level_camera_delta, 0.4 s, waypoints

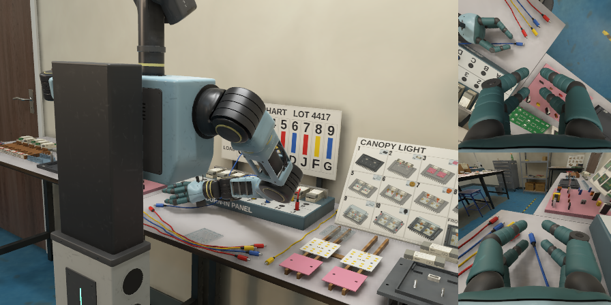R -186 454 1360, -93 23 28, 29 0 96, 21, tips 19 -19 131, 19 19 131, -19 18 131, -19 -18 131. L -283 270 1452, 0 98 -21, -100 0 1, 16, tips 19 16 131, 19 -16 131, -19 -16 131, -19 16 131. Base. Camera 504, 1 22 98, 100 -3 0

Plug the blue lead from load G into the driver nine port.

R489525504501501501499t500500500i500500500r500500500 L500500500500500500499t500500500i500500500m500499500r500500500 B500500500
